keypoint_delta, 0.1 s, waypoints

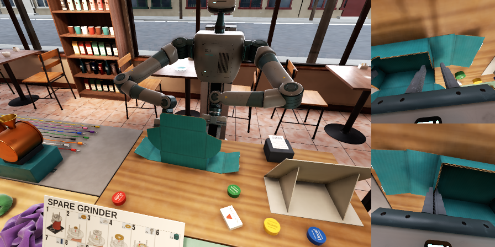R -121 718 819, -10 92 -39, 97 0 -25, 2. L 124 679 792, -14 84 -53, 97 0 -25, 46. Base. Camera 756, 0 56 83, 100 1 0

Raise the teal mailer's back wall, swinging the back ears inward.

R499505500497501504506501502 L493532482493500500503500500 B500500500
